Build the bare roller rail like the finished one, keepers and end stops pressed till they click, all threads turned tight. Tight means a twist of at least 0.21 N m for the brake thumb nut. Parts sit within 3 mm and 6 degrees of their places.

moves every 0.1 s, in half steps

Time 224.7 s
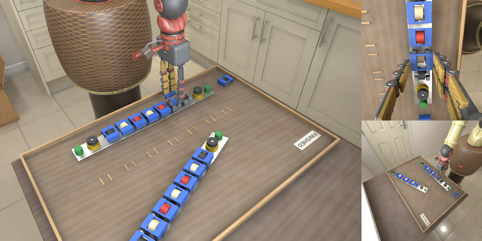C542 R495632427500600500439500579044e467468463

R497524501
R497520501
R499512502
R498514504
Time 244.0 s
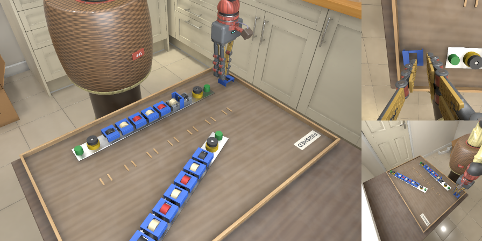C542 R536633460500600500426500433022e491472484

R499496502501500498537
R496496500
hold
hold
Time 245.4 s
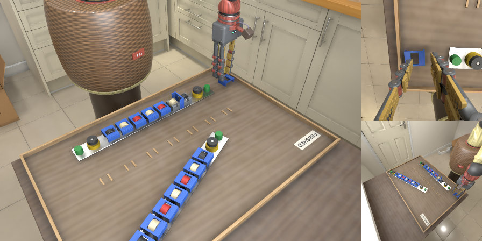C542 R537633460500600500426500433032e491472484

hold
hold
hold
R496498498
R498504495
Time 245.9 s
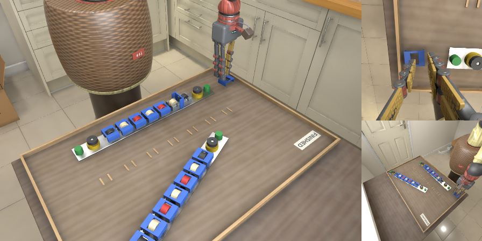C542 R536633460500600500426500433024e491472483

R500512491
R499516493
R496518498
R497512501
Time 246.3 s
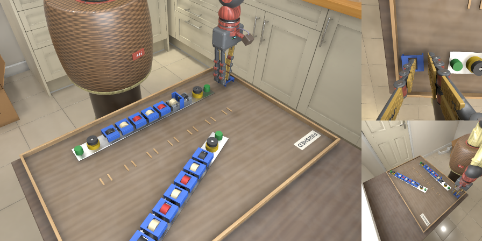C542 R537637459500600500426500433024e493475482

R497506501
R494502499
R491500496
R488496492
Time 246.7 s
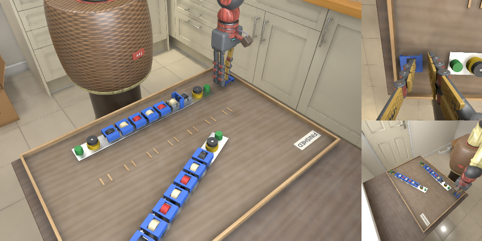C542 R536638459500600500426500433024e493476481

R487496490
R485496489
R485498489
R488498492
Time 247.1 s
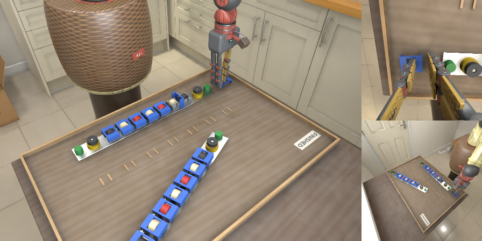C542 R534638456500600500426500433024e492475480

R491496496
R495492497
R497488501
R499480502
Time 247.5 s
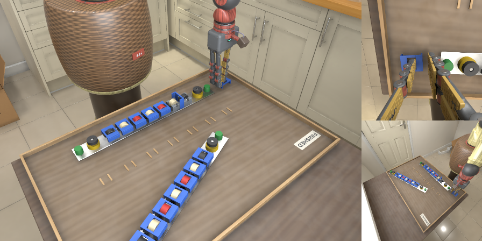C542 R533637456500600500426500433024e491475480

R498472499
R498464499
R496460500502500501535
R495466497499504502500
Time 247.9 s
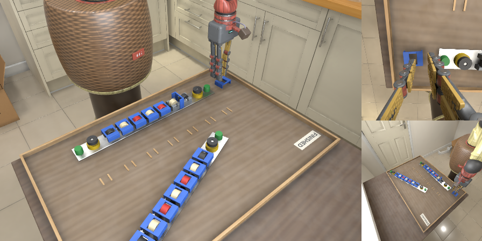C542 R533630456500600500426500433024e488470481

R491476496499510502500
R488484492498518504500
R483488485495528506500
R475490482491538509500
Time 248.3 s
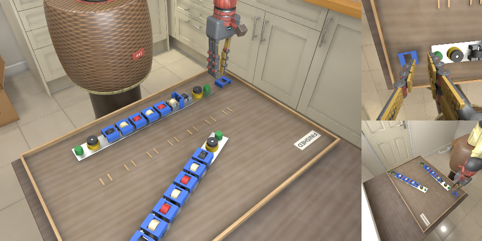C542 R530627454496600498416496446024e486468482

R471492482487546509500
R466494477483552512500
R463494476478558514500
R461494470473562516500
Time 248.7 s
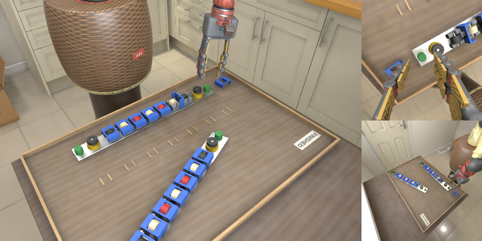C542 R523626449485598488403483486053e486468483

R458498471468564516500
R457500469462564515500
R456500470458562513500
R458500471455558512500
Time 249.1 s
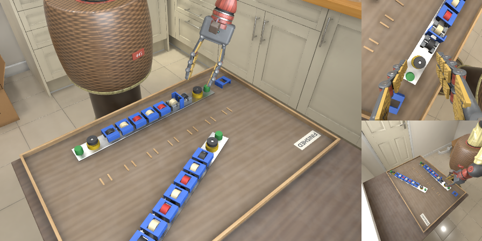C542 R515627442466590474410476537059e489473485

R460500472453554511500
R465502477456548508500
R468504478457540506500
R471504482463532504500
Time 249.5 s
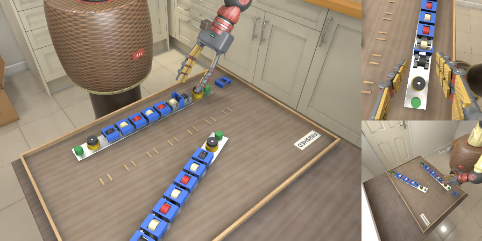C542 R508628437450577461430490570059e495482485

R478504485470524503500
R484504492479516501500
R489504495487510500500
R493500497
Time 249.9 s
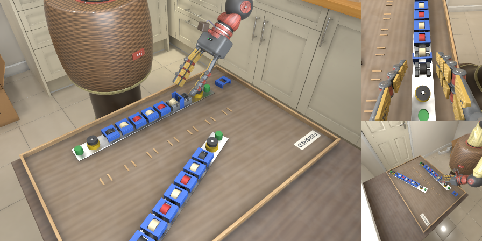C542 R505629435444571457438499579059e498488485

hold
R497498501500500500500
R497498501
hold
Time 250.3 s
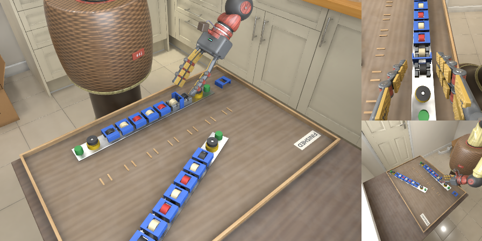C542 R505629435444571457438499579059e498488485

R493502497
R487510494
R483516490
R481520489
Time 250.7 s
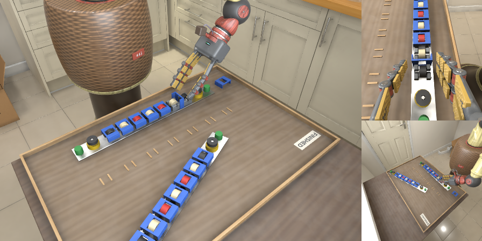C542 R503632433444571457438499579059e498490484

R483518490
R487512494
R493502497
hold
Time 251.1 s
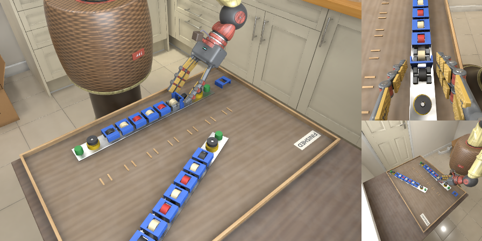C542 R501635432444571457438499579059e498492482

hold
R498498499500500500460
R498498499500500500460
R498498499500500500460
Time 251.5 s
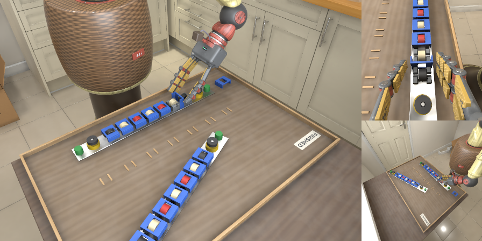C542 R501635432444571457438499579059e498492482

hold
hold
R496496500500500500460
R496496500500500500460
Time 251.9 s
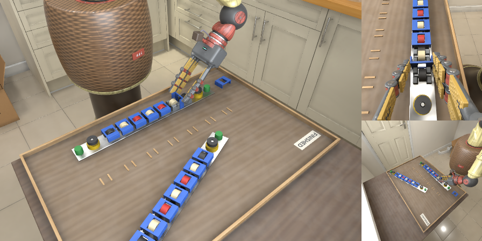C542 R501635432444570457438499579044e498492482

R498496499500500500460
R498498499501500498490
R498498499501500498490
R497496501500500500490
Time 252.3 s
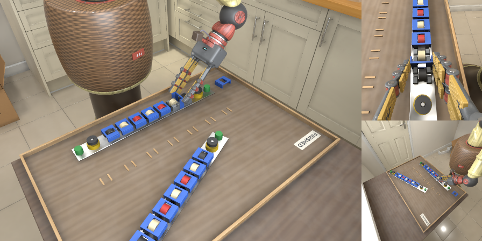C542 R501635432444571457438499579044e498492482

hold
R498498499
hold
hold
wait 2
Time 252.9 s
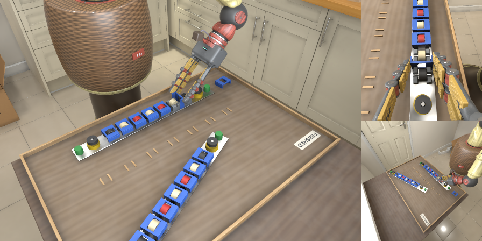C542 R501635432444571457438499579044e498492482

R496490498
R496482498
R497472501
R497466501
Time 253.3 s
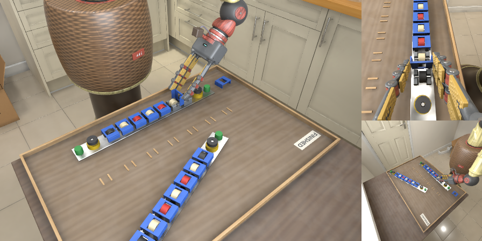C542 R501631432444571457438499579044e497489483

R497462501
R498462499
R502476501502502496500
R506488501503502493500
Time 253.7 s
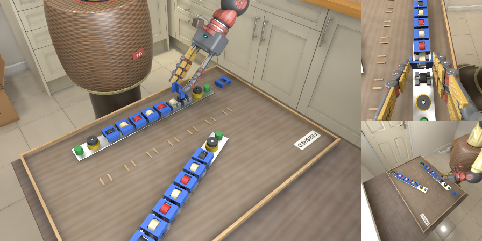C542 R502625432445572458439500579044e494484484

R513494502510500489500
R521492501515500483500
R530490503518500475500
R536490504524500469500
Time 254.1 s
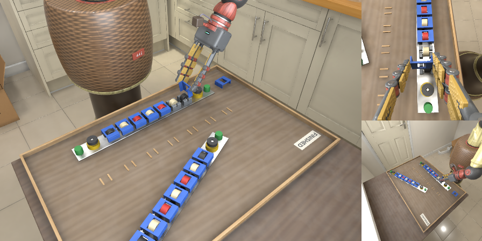C542 R508624433457584466438500579044e490478483

R544492505528500465500e462466482
R548492505531500462500e462472478
R553494505533500458500
R556496504535502455500
